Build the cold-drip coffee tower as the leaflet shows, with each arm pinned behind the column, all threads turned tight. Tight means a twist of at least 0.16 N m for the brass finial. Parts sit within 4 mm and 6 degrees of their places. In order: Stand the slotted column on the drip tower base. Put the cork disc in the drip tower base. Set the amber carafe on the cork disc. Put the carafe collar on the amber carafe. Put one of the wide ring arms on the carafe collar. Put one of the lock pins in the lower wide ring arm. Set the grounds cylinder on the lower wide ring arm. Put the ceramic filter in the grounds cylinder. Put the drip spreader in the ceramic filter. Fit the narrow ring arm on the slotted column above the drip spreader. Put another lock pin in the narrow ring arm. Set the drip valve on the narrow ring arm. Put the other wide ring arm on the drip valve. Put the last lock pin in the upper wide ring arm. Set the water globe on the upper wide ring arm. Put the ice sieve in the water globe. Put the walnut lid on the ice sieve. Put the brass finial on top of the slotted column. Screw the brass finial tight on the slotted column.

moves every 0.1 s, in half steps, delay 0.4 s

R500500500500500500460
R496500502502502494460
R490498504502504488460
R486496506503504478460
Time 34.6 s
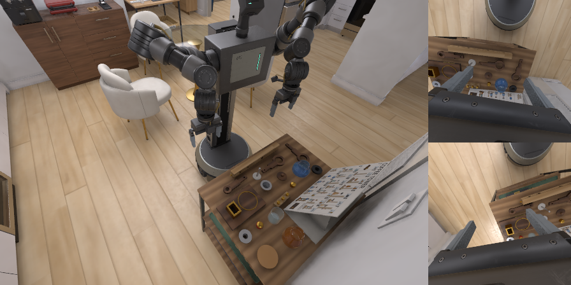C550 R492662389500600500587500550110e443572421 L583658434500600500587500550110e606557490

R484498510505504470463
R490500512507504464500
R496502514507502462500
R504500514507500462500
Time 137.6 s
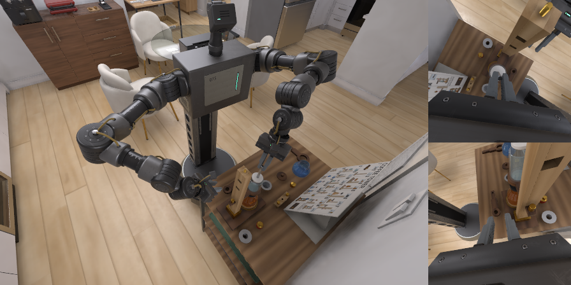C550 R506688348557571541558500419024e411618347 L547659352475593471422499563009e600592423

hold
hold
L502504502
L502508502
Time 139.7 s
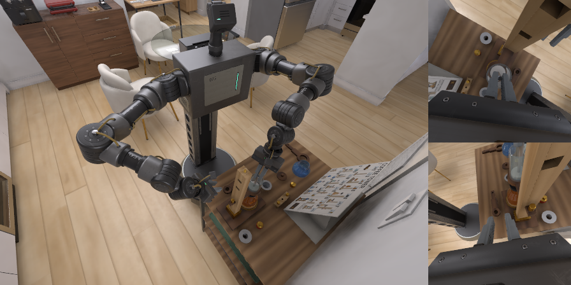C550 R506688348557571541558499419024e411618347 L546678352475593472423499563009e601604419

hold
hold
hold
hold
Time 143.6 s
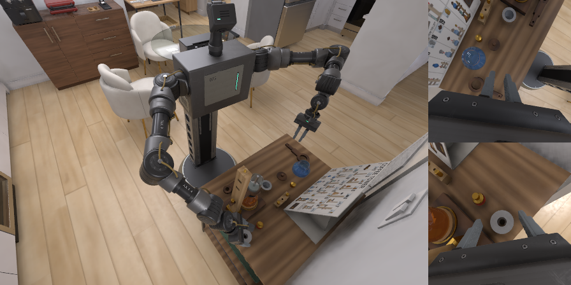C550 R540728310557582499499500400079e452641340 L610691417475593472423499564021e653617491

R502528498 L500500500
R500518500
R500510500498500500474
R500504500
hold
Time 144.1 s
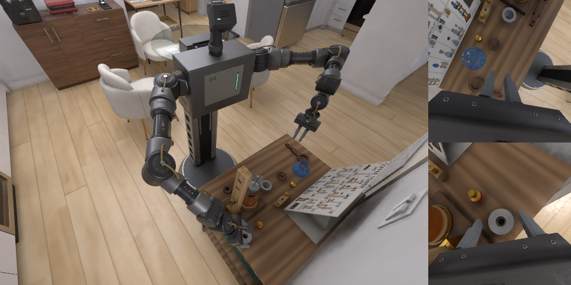C550 R539732310558582500499501400079e453645341 L610691417475593472423499564021e653617491

R498502500
hold
hold
R500500500500500500494
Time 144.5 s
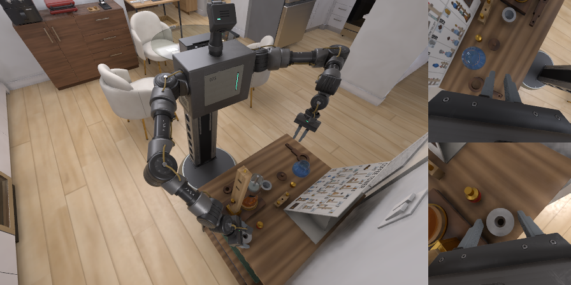C550 R540735310558582499499500400068e454647341 L610691417475593472423499564021e653617491

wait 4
R500502498
L500500500
hold
hold
R502480500
R504454498
R512424494500504500500
R518408491500506500500
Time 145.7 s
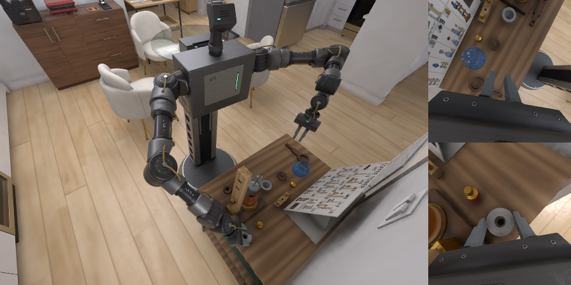C550 R540736310558581499499500400058e454647341 L610691417475593472423499564021e653617491

R524396487500508500500
R526388485500508502500
R528386485500510502500
R528386485500510500500
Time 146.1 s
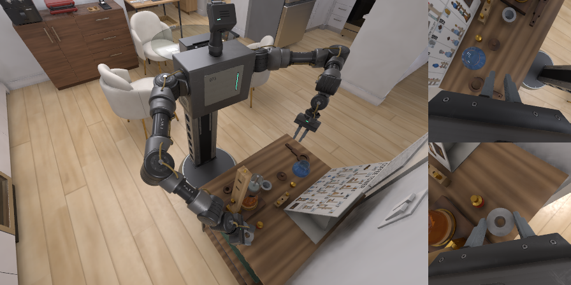C550 R541725309558582498497500400058e452642340 L610691417475593472423499564021e653617491

R528384485500510500500e520426503
R528386487500510500500
R532388497498512500500
R538394511498516500500
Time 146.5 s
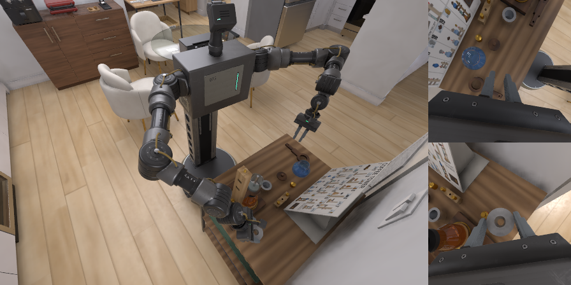C550 R546706307557582495492500400058e454629339 L610691417475593472423499564021e653617491

R545404535498522502500
R548420557500528502500
R550442579500532502500
R551460593500532500500
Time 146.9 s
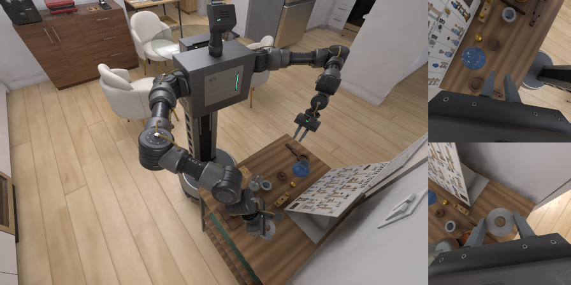C550 R552680305557582489482499402058e457615340 L610691417475593472423499564021e653617492

R545476599498534500500
R537482603498534502500
R507488602500530502500
R473494599500526502500e523464517
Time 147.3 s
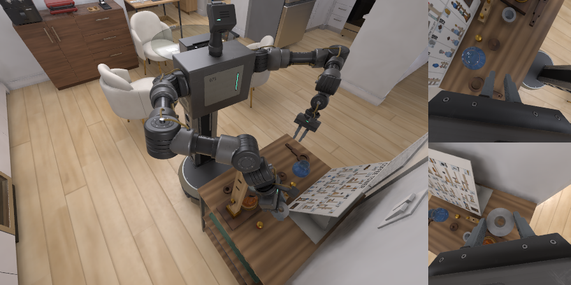C550 R562666317552582478463499407058e464605343 L610691417475593472423499564021e653617492

R436500582500518502500e490464508
R418504562500512502500e472454509
R419514544e462466503
R437520532502504502500
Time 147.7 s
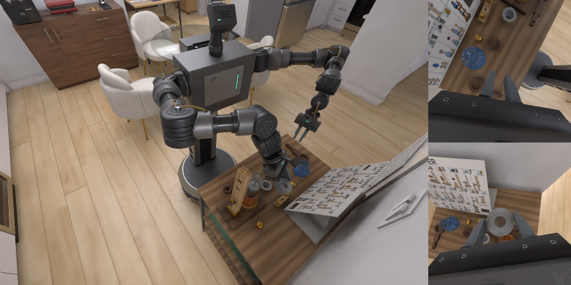C550 R567662338546582466444497417058e476598348 L610691417475593472423499564021e653617491

R461528519
R482530509
R494524502
hold
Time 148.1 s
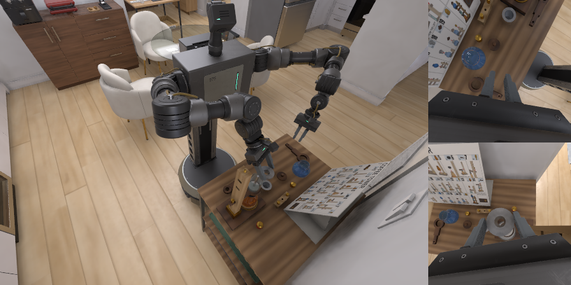C550 R552664350543582462438496422058e472591349 L610691417475593472423499564021e653617491

hold
hold
hold
hold
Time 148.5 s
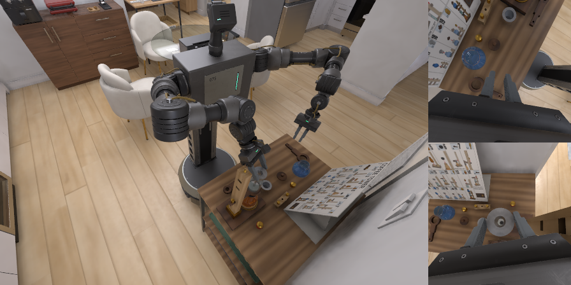C550 R548668351542583462437496422058e470592348 L610691417475593472423499564021e653617491

hold
R498502500500502500500
R496506502498502500500
R498508502
R498510500
R498512500
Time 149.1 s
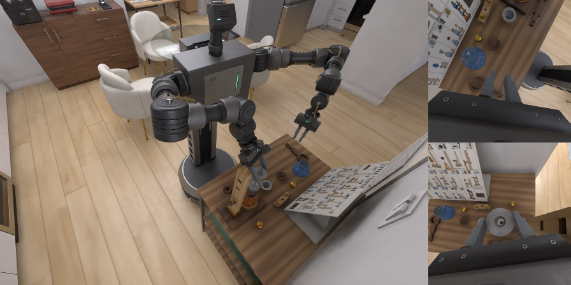C550 R548668351542583462437496422058e470593348 L610691417475593472423499564021e653617491

R498512500500500498500
R500510500
R500510500
R500512500
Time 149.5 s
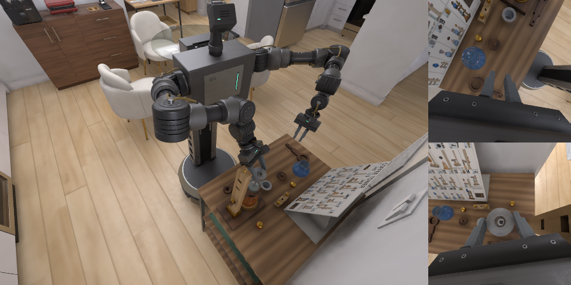C550 R548670352541582461436496423058e471593348 L610691417475593472423499564021e653617491

R500510500
R500510500
R498510500
R498512500
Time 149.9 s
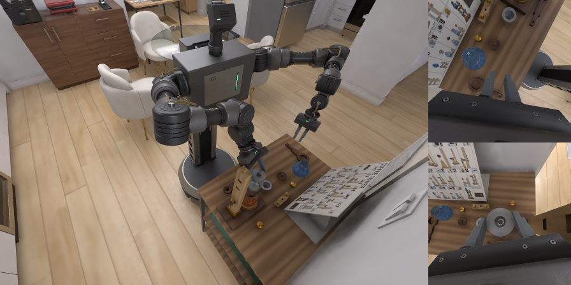C550 R548672351542582461436496423058e471595347 L610691417475593472423499564021e653617491

R498512500
R500512500
R500510500
R500510500
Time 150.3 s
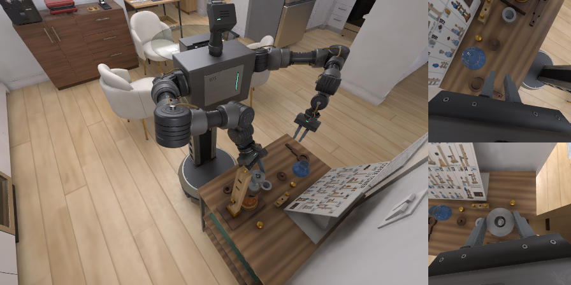C550 R548674351542582461436496423058e471597347 L610691417475593472423499564021e653617491

R498510500
R498508502
hold
R500502500
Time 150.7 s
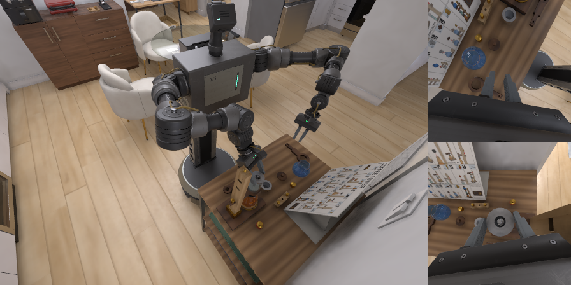C550 R548677351542582461436496423058e472599346 L610691417475593472423499564021e653617491

R500502500
hold
R500502500500500500512
R500500500
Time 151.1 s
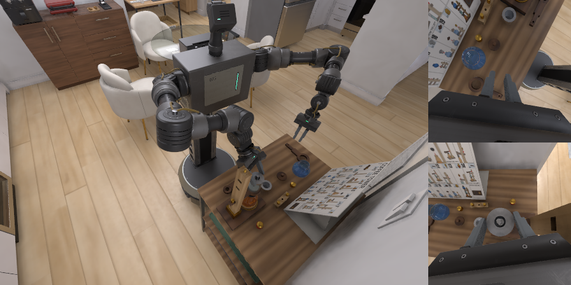C550 R548679351542582461436496423058e472600346 L610691417475593472423499564021e653617491

hold
hold
hold
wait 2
R488480508
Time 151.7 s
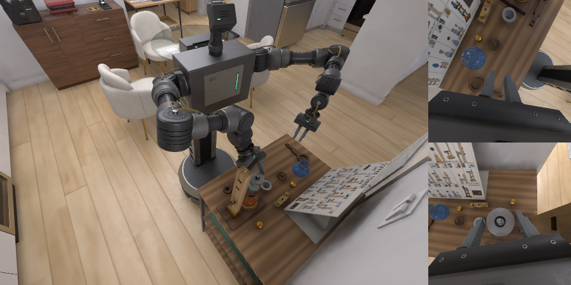C550 R548679351542582461436496423067e472600346 L610691417475593472423499564021e653617491

R479464521502496502482
R473462533504486504500
R471476537506476508500e460476499
R469488539508468512500
R471496539508464514500
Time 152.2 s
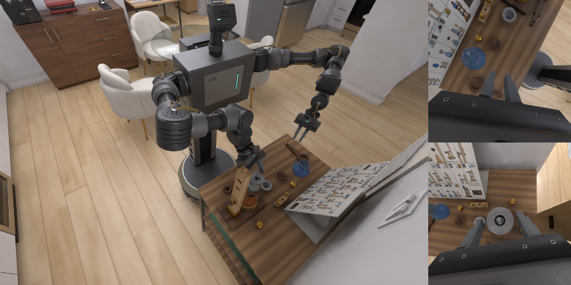C550 R547678352542582461436496423070e472599346 L610691417475593472423499564021e653617491

R471502539508462514500
R469506537506460514500
R467516537506462514500
R467524535506462514500
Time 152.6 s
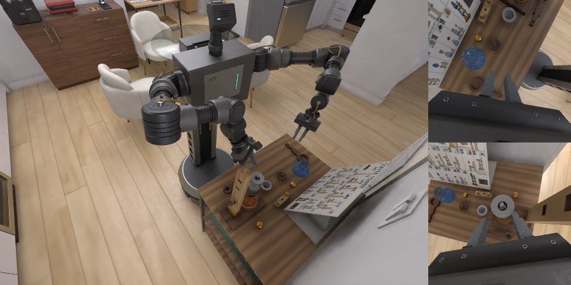C550 R541672359543585470449496414052e465594346 L610691417475593472423499564021e653617491

R465534533504462516500
R463542529504462516500
R463554527502462516500
R465564525502464516500e506534492
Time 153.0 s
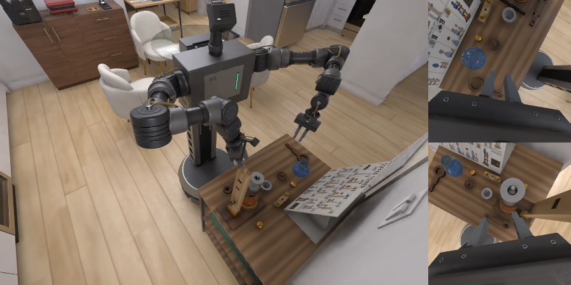C550 R534674367539591488477497403052e458596345 L610691417475593472423499564021e653617491

R473574523500462516500
R483580519500462514500
R496594514498460512500
R508604510498462510500
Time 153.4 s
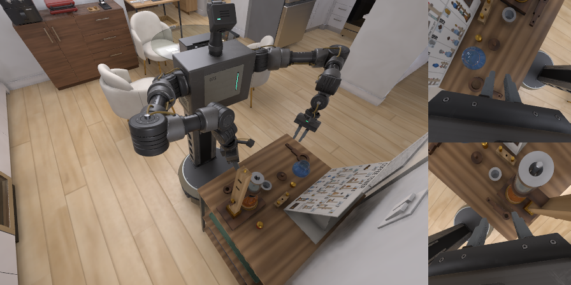C550 R527683373531595499504498400052e455601343 L610691417475593472423499564021e653617491

R520608505498464506500e550578500
R528610503500464504500e546576503
R530598499500468504500
R526584499498474502500
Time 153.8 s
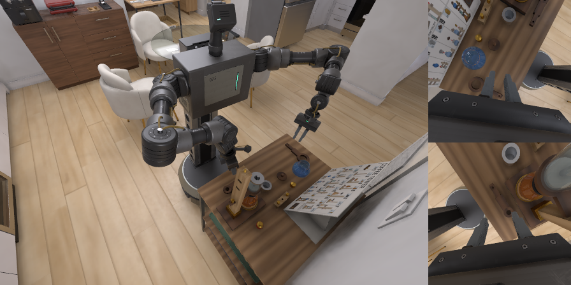C550 R524701377521598506531499405052e460612341 L610691417475593472423499564021e653617491

R522564499498480502500
R516546502498486500500
R508524500
R502508500500498500500
